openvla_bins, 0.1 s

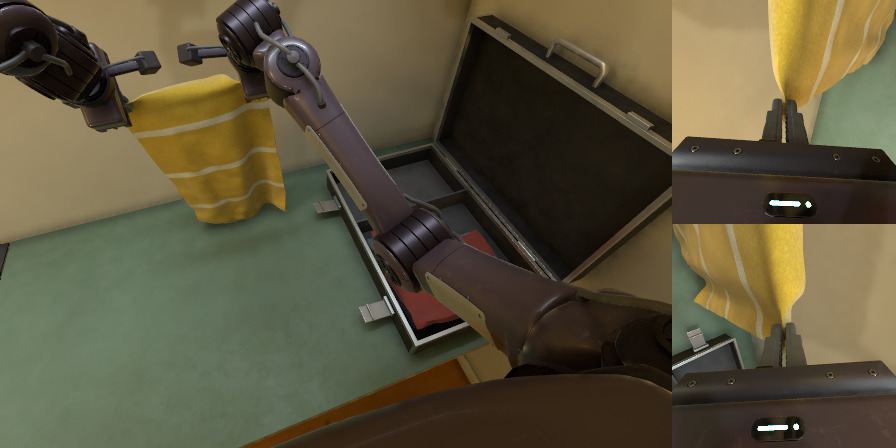R -163 -272 626, -25 -10 96, -24 -95 -17, 4. L -376 -210 578, -26 -12 96, 24 95 18, 4. Base. Head -20 52. Camera 761, 0 -61 -79

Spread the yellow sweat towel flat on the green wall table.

130 137 132 125 128 128 0 130 137 132 126 129 127 0 128 128 128 128 128
